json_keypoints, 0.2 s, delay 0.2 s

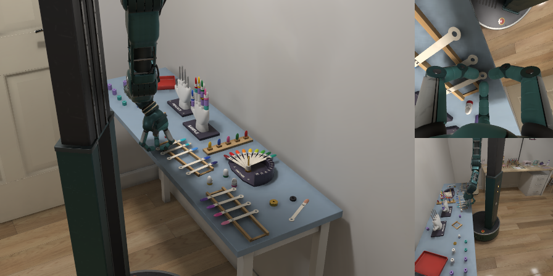R 16 323 795, 2 1 -100, -96 27 -1, 20, tips 0 -19 137, 16 9 136, -16 9 136. Base. Camera 444 -1397 1870, -12 85 -50, 99 13 -1
{"arm": {"points": [14.0, 321.5, 914.7, 35.1, 317.3, 794.9, -3.4, 328.2, 794.4], "thumb": [0.0, -18.7, 136.5], "index": [15.8, 9.1, 136.2], "middle": [-15.7, 9.1, 136.3]}, "base": [0.0, 0.0, 0.000]}

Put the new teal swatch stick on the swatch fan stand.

{"arm": {"points": [14.0, 321.6, 909.6, 35.2, 317.3, 789.8, -3.6, 328.4, 789.4], "thumb": [0.0, -18.8, 136.4], "index": [15.5, 8.6, 136.0], "middle": [-15.8, 9.0, 136.3]}, "base": [-0.2, 0.0, 0.000]}
